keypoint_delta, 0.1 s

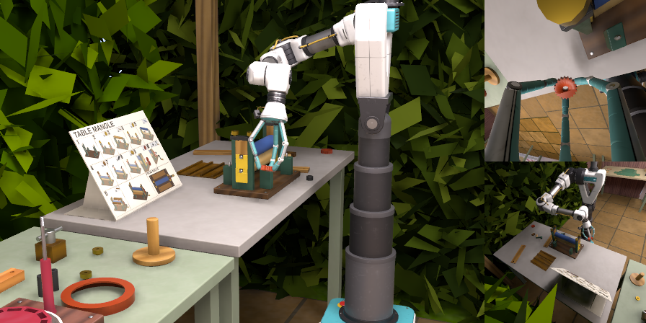R 74 510 2031, -14 94 -30, 97 20 17, 41, tips 0 -26 199, 23 14 200, -24 14 199. Base. Camera 634, 0 24 97, 100 1 0

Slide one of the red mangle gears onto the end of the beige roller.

R531471575506485472475487469t500509498i488493497m512493497 B500500500
